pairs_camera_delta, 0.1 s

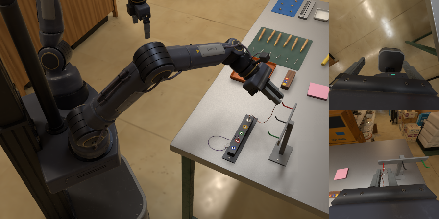R 374 -38 1190, 74 66 13, -49 66 -57, 19. L -94 -330 1454, 4 67 74, 44 65 -62, 110. Camera 1055, -4 -67 -74

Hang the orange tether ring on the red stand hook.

R: position x=+4 y=+4 z=+3 grip=-19 | L: position x=+0 y=+0 z=+0 rotation rx=+0.0 ry=+0.0 rz=+0.0
